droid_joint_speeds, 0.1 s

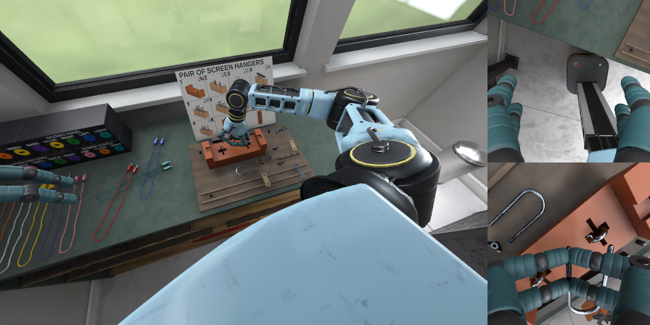R joints 53 58 -64 102 76 -81 5, 468 -254 101, 2 14 -99, 83 56 9, 0, tips 19 -6 107, 19 6 108, -19 6 108, -19 -6 108. L joints 134 58 -105 121 -59 98 -28, 361 199 379, 0 0 -100, 0 -100 0, 112, tips 19 66 131, 19 -66 131, -19 -66 131, -19 66 131. Torso joints 745. Base. Head -36 58. Camera 109 -41 630, 42 -31 -85, -59 -81 0

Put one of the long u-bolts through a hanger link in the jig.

[-0.24, 0.24, 0.23, 0.23, 0.33, 0.47, 1.59, 1.00, 0.000, 0.010, -0.001, 0.000, -0.010, -0.010, 0.000, -0.010, -0.009, 0.000, 0.010, -0.010, 0.00, 0.00, 0.00, 0.00, -0.01, -0.01, 0.00, 0.00, 0.000, 0.000, 0.000, 0.000, 0.000, 0.000, 0.000, 0.000, 0.000, 0.000, 0.000, 0.000, 0.003, 0.000, 0.000, 0.00, 0.00, 0.00]
